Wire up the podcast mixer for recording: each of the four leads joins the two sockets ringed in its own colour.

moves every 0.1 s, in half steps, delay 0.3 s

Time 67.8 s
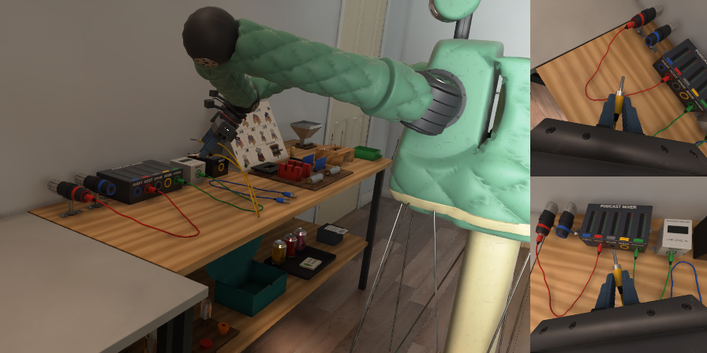C516 R458596687443581512520500598013e576523769 L458596633445583492486500599013e476502521

R536522600504514506500e558526540 L466522583514532501500
R536528600503514508500e558530538 L466526581515530499500
R537534603503516508500e560530534 L467532584518530498500e489524524
R538542601503516508500e554534532 L470540583519532496500e487550538
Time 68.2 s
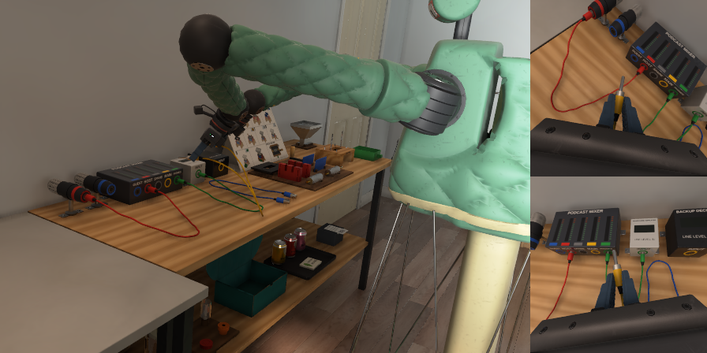C516 R465603709441578520532500595013e590527779 L449603651444582510509494599013e473506530

R536538595503514508500e553532525 L469536580516530498500e487556534
R534538595503514508500e551530522 L470538578514530497500e488550542
R534540590504514506500e548532519 L472536573515528495500e491542546
R530534583504512506500e541528516 L475532565515524495500
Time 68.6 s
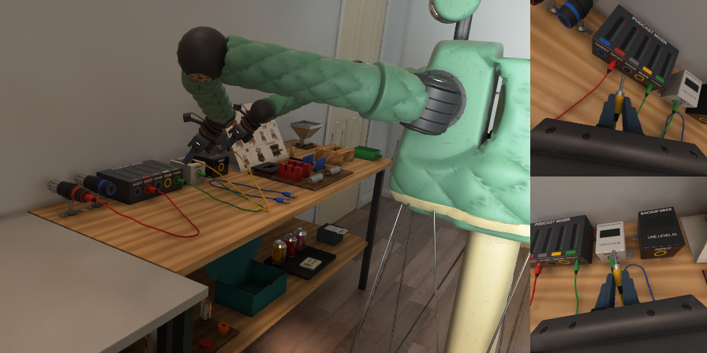C516 R473612731439574529542500591013e604533787 L442612669451581532530482593013e471514536

R526526566502510505500e527524508 L482526553512520496500
R520520548503508503500e516520504 L486518537510516497500
R514512531501506503500e507512503 L491510524505510498500
R508506514 L496504511503506499500
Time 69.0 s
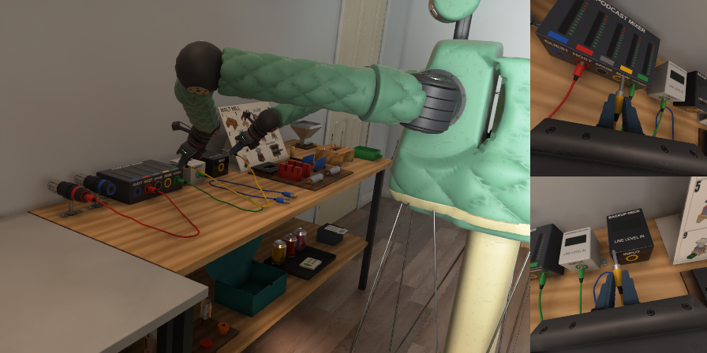C516 R479620749439571536550500586013e615538791 L436620684461579548546472584013e470521544

R503498503
hold
hold
hold
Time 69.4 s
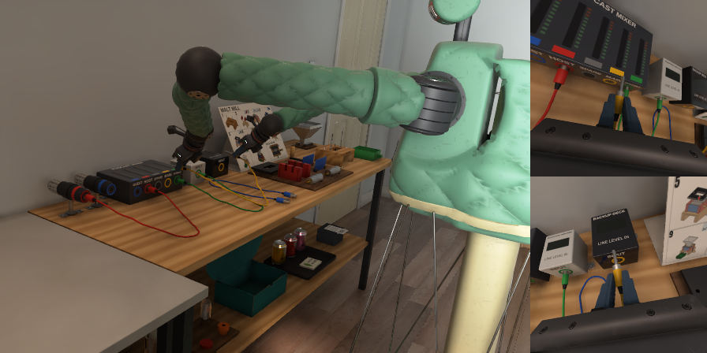C516 R481622754439570538553500585013e618539792 L435622688464578551550470581013e469522546

hold
hold
L501498496
R498496495 L500498494
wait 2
